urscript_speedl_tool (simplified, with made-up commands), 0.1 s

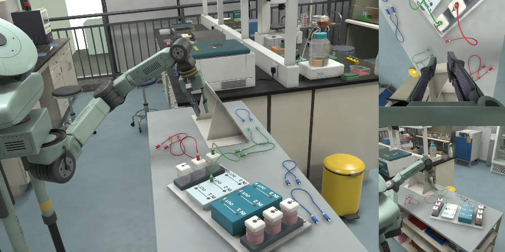R 7 494 1257, 24 97 6, -96 23 15, 24. Base. Camera 750, -3 41 91, 100 8 0

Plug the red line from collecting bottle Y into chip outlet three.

speedl(in_tool([0.017, 0.038, 0.202, -0.09, 0.04, 1.48]), a=5)
rq_move(204)
set_base([0.000, 0.000, 0.00])
